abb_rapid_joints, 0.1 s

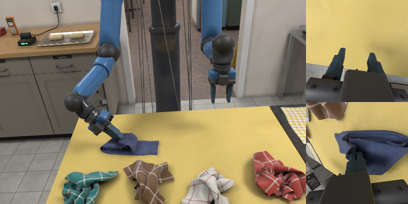R joints 18 19 66 44 -92 -9, 551 -207 850, 13 69 -71, -12 -70 -70, 2. L joints -2 6 114 0 -115 2, 469 199 951, 8 0 -100, -1 -100 0, 50. Torso joints 741. Base. Camera 1391 -22 1547, -84 -4 -54, 0 100 -7
T_ROB_R: MoveAbsJ [18.3,18.8,66.4,44.3,-91.9,-9.4], vmax, fine, tool0;
T_ROB_R: g_MoveTo 2.0;
T_ROB_L: MoveAbsJ [-2.4,6.2,113.6,-0.1,-114.9,1.9], vmax, fine, tool0;
T_ROB_L: g_MoveTo 49.7;
Set_torso [741.0];
Set_base [0.0,0.0,0.0];

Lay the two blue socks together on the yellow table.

T_ROB_R: MoveAbsJ [18.6,19.2,65.2,44.7,-91.8,-10.0], vmax, fine, tool0;
T_ROB_R: g_MoveTo 0.0;
Set_base [0.0,-0.2,0.0];
